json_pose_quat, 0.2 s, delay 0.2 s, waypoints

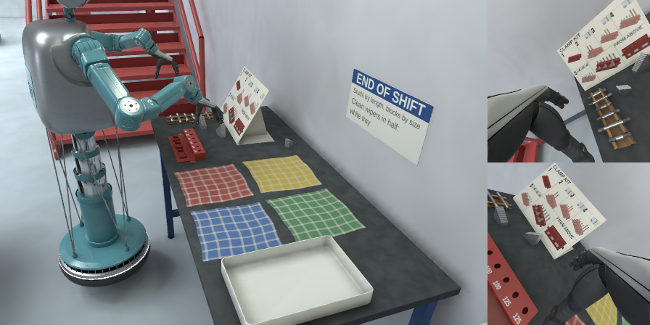R 449 -383 165, 0 0 -100, 100 0 0, 96, tips 15 -12 123, 21 106 124, 4 106 125. L 473 98 249, 0 0 -100, -100 0 0, 96, tips 15 12 123, 21 -106 124, 4 -106 125. Base. Camera -269 -1748 834, 49 72 -49, 84 -55 2
{"right": {"position": [0.449, -0.383, 0.165], "rotation": [0.000, 0.707, 0.707, 0.000], "gripper": 0.096, "thumb": [0.015, -0.012, 0.123], "index": [0.021, 0.106, 0.124], "middle": [0.004, 0.106, 0.125]}, "left": {"position": [0.473, 0.098, 0.249], "rotation": [0.000, 0.707, -0.707, 0.000], "gripper": 0.096, "thumb": [0.015, 0.012, 0.123], "index": [0.021, -0.106, 0.124], "middle": [0.004, -0.106, 0.125]}, "base": [0.000, 0.000, 0.000]}

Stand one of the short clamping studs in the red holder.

{"base": [0.003, 0.010, 0.000]}
